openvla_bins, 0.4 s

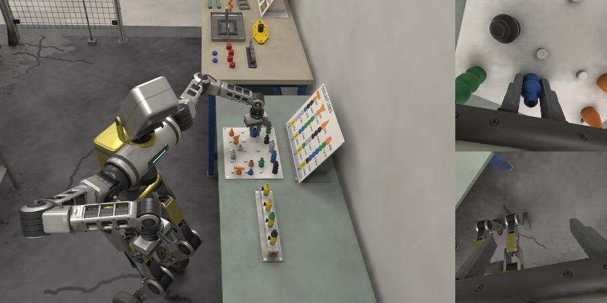R -215 311 1247, -3 72 70, -50 59 -63, 110. L 137 -91 2121, -3 71 70, -96 19 -23, 25. Base. Camera 2193, 3 -72 -70

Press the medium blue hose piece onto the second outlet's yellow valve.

128 128 128 128 128 128 255 131 124 93 128 128 128 0 128 128 128
